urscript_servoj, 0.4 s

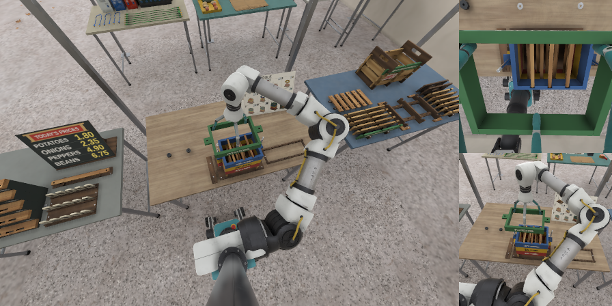R joints 129 41 -106 90 -64 97 -14, 519 -152 373, 0 1 -100, -49 -87 -1, 175, tips 0 -105 195, 89 51 196, -72 44 202. Torso joints 308. Base. Camera 98 -24 1052, 42 -11 -90, -26 -97 0
servoj([2.2484, 0.7113, -1.8577, 1.5641, -1.1188, 1.6957, -0.2377])
rq_move(0)
set_thumb([0.000, -0.105, 0.195])
set_index([0.089, 0.051, 0.196])
set_middle([-0.072, 0.044, 0.202])
set_torso([0.308])
set_base([0.000, 0.000, 0.0000])

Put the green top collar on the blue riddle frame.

servoj([2.2561, 0.7891, -1.8635, 1.5610, -1.1527, 1.7368, -0.3149])
set_thumb([0.000, -0.114, 0.191])
set_index([0.115, 0.052, 0.184])
set_middle([-0.123, 0.070, 0.173])
set_base([0.000, 0.000, -0.0001])
